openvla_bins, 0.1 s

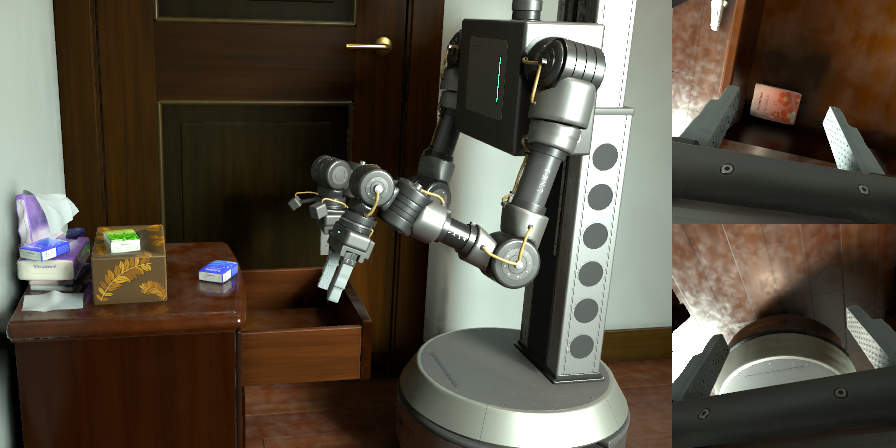R -17 80 1848, -3 96 27, -20 -27 94, 110. L -13 121 1442, -38 92 10, -22 -19 96, 79. Camera 1092, 3 -96 -27

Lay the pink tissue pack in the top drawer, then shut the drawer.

128 128 128 128 128 128 255 132 127 129 128 127 130 184
